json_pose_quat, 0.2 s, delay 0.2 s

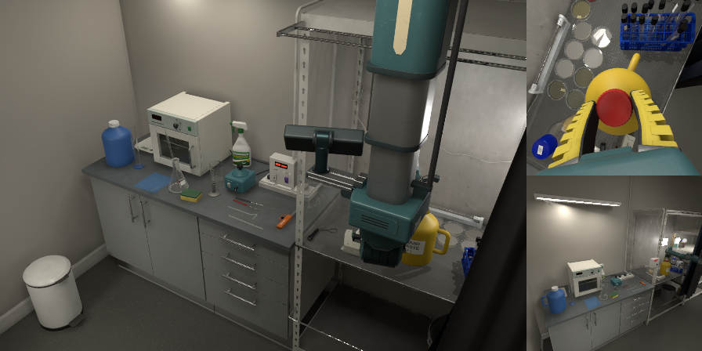R 34 -621 248, -30 -24 -93, -62 78 0, 53. Base. Camera -304 1066 1369, 47 -72 -51, -84 -54 -1
{"arm": {"position": [0.034, -0.621, 0.248], "rotation": [0.182, 0.322, -0.927, 0.064], "gripper": 0.053}, "base": [0.000, 0.000, 0.000]}

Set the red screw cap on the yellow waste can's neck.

{"arm": {"position": [0.036, -0.622, 0.248], "rotation": [0.179, 0.348, -0.917, 0.071], "gripper": 0.074}}
